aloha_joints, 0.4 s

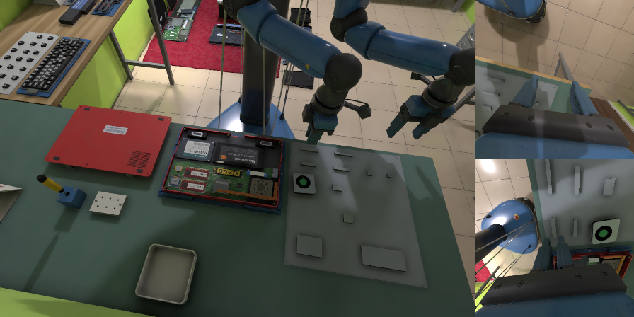R joints -51 34 60 0 -94 132, 427 214 66, 1 -1 -100, 99 15 0, 14. L joints 43 4 105 0 -109 -34, 353 472 68, 0 0 -100, -15 99 0, 63. Torso joints 725. Base. Camera 876 88 633, -51 -9 -86, -21 98 2
[0.749, 0.067, 1.829, -0.002, -1.895, -0.597, 0.67, -0.892, 0.592, 1.047, -0.006, -1.640, 2.309, 0.15, 0.725, 0.000, 0.000, 0.000]

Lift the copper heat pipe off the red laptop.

[0.751, 0.068, 1.828, -0.001, -1.895, -0.599, 0.67, -0.893, 0.593, 1.046, -0.006, -1.639, 2.309, 0.15, 0.725, 0.067, -0.050, -0.037]
